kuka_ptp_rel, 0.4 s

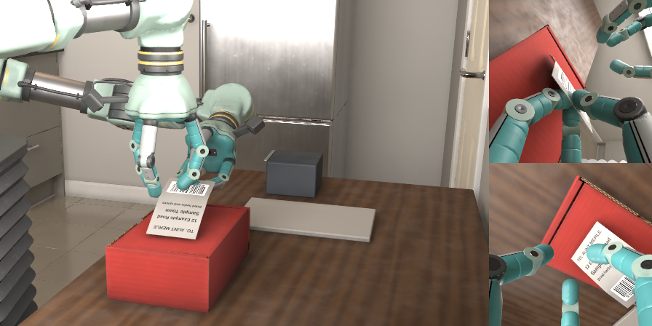R joints 112 39 -100 92 -111 115 118, 521 -226 954, 0 0 -100, 25 97 0, 38, tips 0 -27 147, 23 13 146, -23 13 146. L joints 75 14 -68 64 -70 77 -92, 554 -112 918, -24 -91 -34, -9 -33 94, 0, tips 0 9 146, 6 -2 145, -5 -2 146. Torso joints 231. Base. Camera 629 -1086 1205, 0 97 -25, 100 0 2

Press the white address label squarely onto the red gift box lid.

R: PTP_REL {A1 -1.94, A2 -3.11, A3 0.80, A4 -1.32, A5 -0.29, A6 -1.28, A7 2.49}
R: GRIP(37.9)
L: PTP_REL {A1 -1.63, A2 0.54, A3 -0.28, A4 -1.57, A5 0.05, A6 1.09, A7 -3.43}
L: GRIP(8.0)
